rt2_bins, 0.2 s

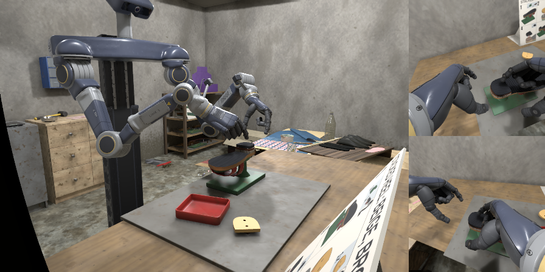R 464 227 164, -20 61 -77, 95 30 0, 50, tips 15 2 124, 15 91 126, 6 43 74, -10 40 66, -21 39 60. L 473 320 173, 14 -45 -88, -95 -30 0, 50, tips 15 -2 124, 15 -91 125, 6 -43 74, -10 -40 66, -21 -39 60. Base. Camera 1175 -406 361, -80 56 -21, 58 82 -1

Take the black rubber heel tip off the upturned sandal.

0 126 134 120 128 128 128 122 128 128 128 128 128 128 128 128 128 128 128 128 128 128 128 128 128 128 128 128 128 121 128 128 128 128 128 128 128 128 128 128 128 128 128 128 128 128 128 128
